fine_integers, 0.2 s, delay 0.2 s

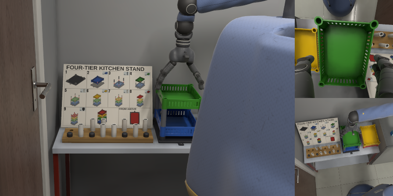R 717 -183 221, 0 0 -100, 40 92 0, 152, tips 0 -98 172, 15 97 174, -15 98 174. Camera -477 667 641, 82 -47 -31, -48 -87 5
71696,-18251,22069,-6440,-30724,14,15230,0,-9843,17240,1517,9720,17428,-1517,9773,17401

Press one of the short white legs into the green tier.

72360,-15170,24362,-2163,-30734,-213,14518,0,-8800,17680,1517,7562,17831,-1517,7815,17789
